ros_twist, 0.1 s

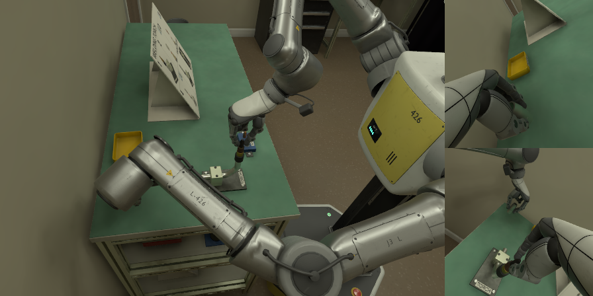R 522 -1 177, 1 0 -100, 99 11 1, 3, tips 16 37 135, 17 63 135, 7 49 68, -11 46 60. L 799 104 77, 0 0 -100, -42 91 0, 17, tips 16 -33 134, 25 -66 136, 7 -66 135, -11 -47 60. Base. Camera 638 488 688, -9 -67 -74, -100 5 8

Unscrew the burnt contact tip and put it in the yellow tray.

right_twist: {linear: {x: 0.000, y: 0.000, z: 0.000}, angular: {x: 0.00, y: 0.00, z: 0.00}}
right_gripper: {position: 0.006}
right_thumb: {thumb_x: -0.001, thumb_y: -0.023, thumb_z: -0.001}
right_index: {index_x: -0.001, index_y: 0.021, index_z: 0.001}
right_middle: {middle_x: 0.000, middle_y: 0.000, middle_z: 0.000}
right_ring: {ring_x: 0.000, ring_y: 0.000, ring_z: 0.000}
left_twist: {linear: {x: 0.000, y: 0.000, z: 0.000}, angular: {x: 0.00, y: 0.00, z: 0.00}}
left_gripper: {position: 0.002}
left_thumb: {thumb_x: 0.000, thumb_y: 0.000, thumb_z: 0.000}
left_index: {index_x: 0.000, index_y: 0.000, index_z: 0.000}
left_middle: {middle_x: 0.000, middle_y: 0.000, middle_z: 0.000}
left_ring: {ring_x: 0.000, ring_y: 0.000, ring_z: 0.000}
cmd_vel: {linear: {x: 0.000, y: 0.000}, angular: {z: 0.00}}
